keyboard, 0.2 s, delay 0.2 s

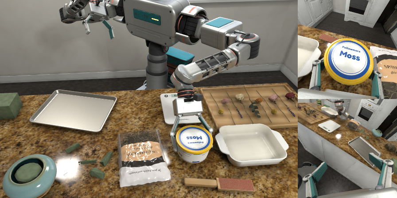R -259 489 1176, 25 62 -74, -68 -43 -59, 144. L 155 648 546, 10 66 -74, -99 0 -13, 115. Camera 711, 0 62 79, 100 1 0

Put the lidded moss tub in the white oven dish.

L> r9 x11
